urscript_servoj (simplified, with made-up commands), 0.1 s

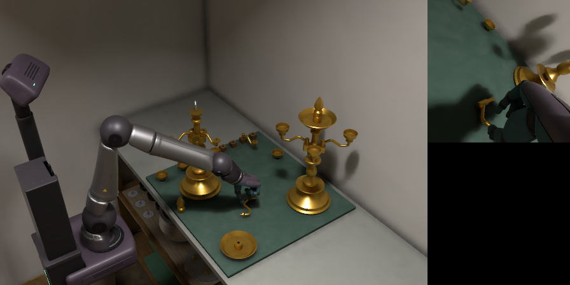R joints 21 18 -6 99 29 33 -52, 547 -178 56, -1 -9 -100, 100 7 -2, 11, tips 15 29 124, 15 65 126, 7 44 74, -10 40 66, -22 39 59. Torso joints 533. Base. Camera -218 -1239 1258, 42 69 -59, 85 -53 -3
servoj([0.3636, 0.3057, -0.1049, 1.7281, 0.5039, 0.5728, -0.9132])
rq_move(227)
set_thumb([0.015, 0.029, 0.124])
set_index([0.015, 0.065, 0.126])
set_middle([0.007, 0.044, 0.074])
set_ring([-0.010, 0.040, 0.066])
set_little([-0.022, 0.039, 0.059])
set_torso([0.533])
set_base([0.000, 0.000, 0.0000])

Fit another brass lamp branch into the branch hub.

servoj([0.3260, 0.3028, -0.1346, 1.7392, 0.4578, 0.5482, -0.8282])
rq_move(225)
set_little([-0.021, 0.039, 0.059])
set_base([0.000, 0.000, 0.0001])
